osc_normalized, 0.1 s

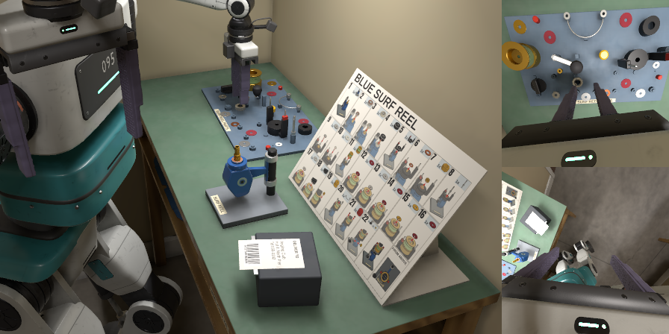R 243 -278 405, 0 0 -100, -63 -78 0, 128. L 253 551 62, 0 0 -100, 58 -81 0, 42. Base. Camera 552 -786 757, -16 81 -56, 98 20 1

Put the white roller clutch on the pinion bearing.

[0.000, 0.000, 0.000, 0.000, 0.000, 0.000, -1.00, -0.007, 0.037, -0.040, 0.001, 0.001, 0.037, 0.35, 0.000, 0.000, 0.000]
